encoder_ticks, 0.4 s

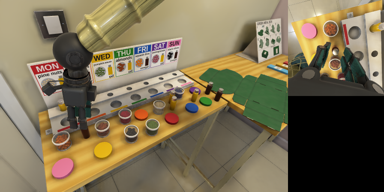R joints 120 1 48 88 -55 -49 21, 760 181 957, 9 10 -99, 71 -70 0, 42. Torso joints 648. Base. Camera 389 300 1328, 51 -60 -62, -73 -68 5
3413,2054,2598,3054,1425,1495,2285,42,648,0,0,2048

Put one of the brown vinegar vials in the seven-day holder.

3387,2042,2579,3052,1402,1527,2301,42,649,0,0,2048
